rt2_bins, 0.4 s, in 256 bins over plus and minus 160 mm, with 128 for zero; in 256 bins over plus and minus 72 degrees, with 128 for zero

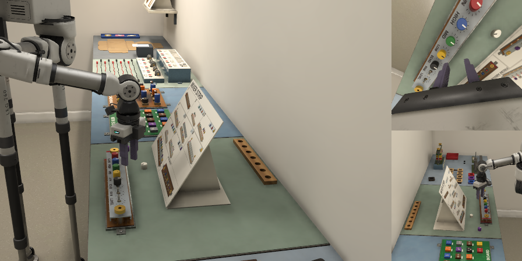R 599 -182 99, 0 0 -100, 17 99 0, 36. Base. Camera 1119 -1194 670, -27 88 -39, 95 31 4

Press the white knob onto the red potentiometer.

0 132 185 100 128 129 99 173 128 128 128
